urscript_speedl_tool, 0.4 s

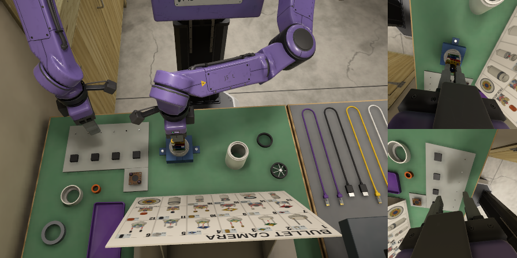R -283 675 376, 0 100 0, -41 0 91, 50. L -45 680 340, 1 100 0, 8 0 -100, 13. Base. Camera 796, 0 89 46, 100 0 0

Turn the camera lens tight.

speedl(in_tool([0.000, 0.000, 0.000, 0.00, 0.00, 0.00]), a=5) # right
rq_move(119) # right
speedl(in_tool([0.000, 0.000, 0.000, 0.01, 0.00, -0.52]), a=5) # left
rq_move(178) # left
set_base([0.000, 0.000, 0.000])
